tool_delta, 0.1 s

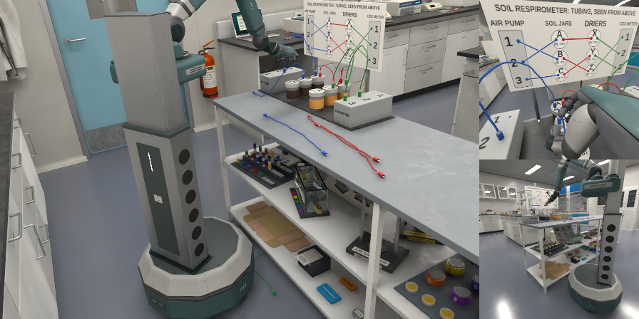R 203 438 1953, 9 72 69, 99 -3 -11, 10, tips 18 29 106, 18 64 107, 6 44 74. Base. Camera 1437, -4 44 90, 100 8 0

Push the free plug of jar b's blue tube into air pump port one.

R504441519508497493499t500500500i500500500m500500499 B500500500
